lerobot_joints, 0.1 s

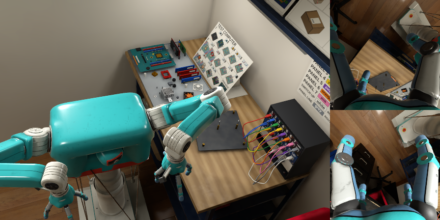R joints 123 67 -82 114 -55 92 150, 369 -178 241, 0 -1 -100, -23 97 -1, 126, tips 0 -73 123, 72 0 123, 0 72 123, -72 0 123. L joints 143 66 -102 95 -45 98 -36, 398 208 333, 0 0 -100, 0 -100 0, 100, tips 0 57 123, 96 0 109, 0 -56 123, -96 0 109. Torso joints 316. Base. Camera 940 -39 1326, -64 23 -73, 29 96 5
{"right_j1.pos": 123.4, "right_j2.pos": 66.6, "right_j3.pos": -82.3, "right_j4.pos": 113.6, "right_j5.pos": -54.8, "right_j6.pos": 92.2, "right_j7.pos": 149.7, "right_grip.pos": 100, "right_thumb_x.pos": 0.0, "right_thumb_y.pos": -72.6, "right_thumb_z.pos": 123.2, "right_index_x.pos": 72.4, "right_index_y.pos": 0.0, "right_index_z.pos": 123.3, "right_middle_x.pos": 0.0, "right_middle_y.pos": 72.4, "right_middle_z.pos": 123.3, "right_ring_x.pos": -72.4, "right_ring_y.pos": 0.0, "right_ring_z.pos": 123.3, "left_j1.pos": 143.3, "left_j2.pos": 66.0, "left_j3.pos": -101.8, "left_j4.pos": 95.3, "left_j5.pos": -44.5, "left_j6.pos": 98.0, "left_j7.pos": -35.8, "left_grip.pos": 79, "left_thumb_x.pos": 0.0, "left_thumb_y.pos": 56.6, "left_thumb_z.pos": 123.3, "left_index_x.pos": 96.2, "left_index_y.pos": 0.0, "left_index_z.pos": 108.5, "left_middle_x.pos": 0.0, "left_middle_y.pos": -56.5, "left_middle_z.pos": 123.4, "left_ring_x.pos": -96.2, "left_ring_y.pos": 0.0, "left_ring_z.pos": 108.5, "t1.pos": 316.1, "forward.pos": 0.0, "left.pos": 0.0, "turn_left.pos": 0.0}

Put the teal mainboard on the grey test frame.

{"right_j1.pos": 123.8, "right_j2.pos": 66.5, "right_j3.pos": -82.1, "right_j4.pos": 114.1, "right_j5.pos": -54.6, "right_j6.pos": 92.2, "right_j7.pos": 150.3, "right_grip.pos": 100, "right_thumb_x.pos": 0.0, "right_thumb_y.pos": -72.5, "right_thumb_z.pos": 123.2, "right_index_x.pos": 72.3, "right_index_y.pos": 0.0, "right_index_z.pos": 123.3, "right_middle_x.pos": 0.0, "right_middle_y.pos": 72.3, "right_middle_z.pos": 123.3, "right_ring_x.pos": -72.3, "right_ring_y.pos": 0.0, "right_ring_z.pos": 123.3, "left_j1.pos": 143.6, "left_j2.pos": 66.6, "left_j3.pos": -101.7, "left_j4.pos": 96.1, "left_j5.pos": -44.5, "left_j6.pos": 98.0, "left_j7.pos": -35.5, "left_grip.pos": 79, "left_thumb_x.pos": 0.0, "left_thumb_y.pos": 56.8, "left_thumb_z.pos": 123.3, "left_index_x.pos": 96.3, "left_index_y.pos": 0.0, "left_index_z.pos": 108.5, "left_middle_x.pos": 0.0, "left_middle_y.pos": -56.5, "left_middle_z.pos": 123.6, "left_ring_x.pos": -96.3, "left_ring_y.pos": 0.0, "left_ring_z.pos": 108.5, "t1.pos": 316.1, "forward.pos": 8.4, "left.pos": -1.8, "turn_left.pos": 1.7}
